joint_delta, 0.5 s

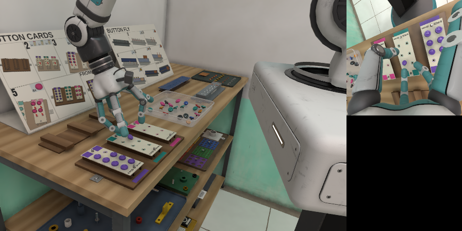R joints 21 44 103 -10 59 -12, 438 -185 88, -46 3 -89, 89 -4 -46, 49, tips 0 -32 147, 113 -37 129, 19 26 147, -19 26 147, -113 -36 129. Torso joints 780. Base. Camera 264 410 393, 9 -91 -41, -99 -13 8

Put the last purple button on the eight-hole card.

R506461577420381370501t500500500i500500500m500500500r500500500l500500500
